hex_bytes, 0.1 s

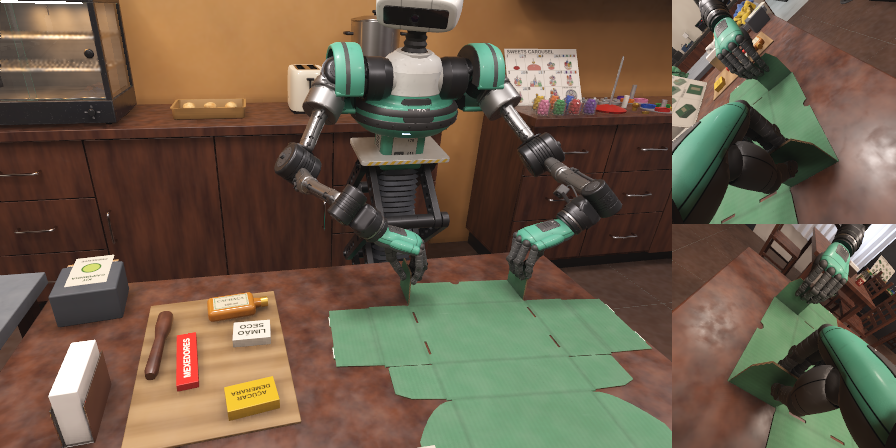R 164 514 819, 18 98 2, 98 -18 10, 0, tips 15 39 124, 21 53 125, 4 53 125, -12 53 122, -28 51 109. L 419 516 849, -17 99 -2, 98 17 10, 0, tips 15 -37 124, 21 -51 125, 4 -52 124, -13 -52 122, -27 -49 110. Base. Camera 1331, 1 44 90, 100 -2 0

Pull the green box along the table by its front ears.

8B58028018017FF7F7FE88008008008008008008008008008008008008008008008BC800802800800800FFF800800800800800800800800800800800800800800800800800800
